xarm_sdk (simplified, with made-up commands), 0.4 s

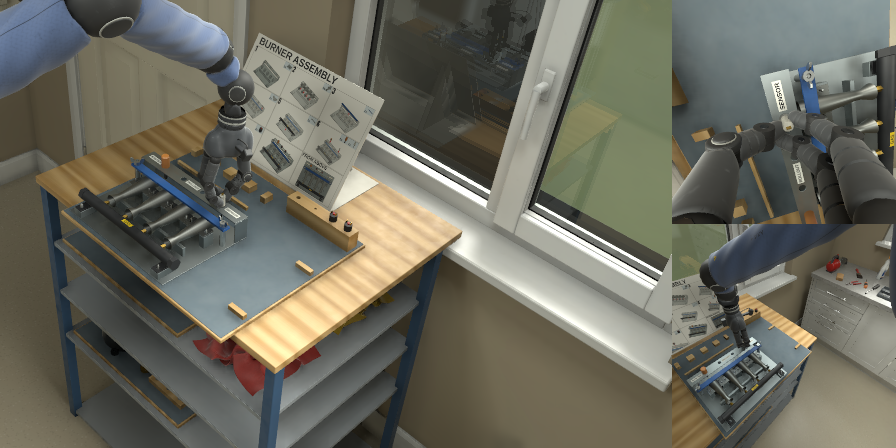R 418 -905 1000, -10 8 -99, -42 90 11, 0, tips 0 -9 174, 15 14 178, -15 -1 173. Base. Camera -1074 -880 2131, 77 -15 -62, -10 -99 12
arm.set_servo_cartesian([418.4, -905.5, 999.9, 173.5, -3.5, -154.4])
arm.set_gripper_position(0)
arm.move_thumb(0.0, -8.8, 174.3)
arm.move_index(15.2, 14.1, 178.0)
arm.move_middle(-15.2, -1.4, 172.9)
base.move(0.0, 0.0, 0.0)

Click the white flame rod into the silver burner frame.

arm.set_servo_cartesian([417.6, -905.9, 987.1, 173.4, -3.4, -154.4])
arm.move_thumb(0.0, 24.4, 152.2)
arm.move_index(15.2, -19.8, 161.0)
arm.move_middle(-15.2, -18.9, 162.1)
base.move(-0.1, 0.0, 0.0)
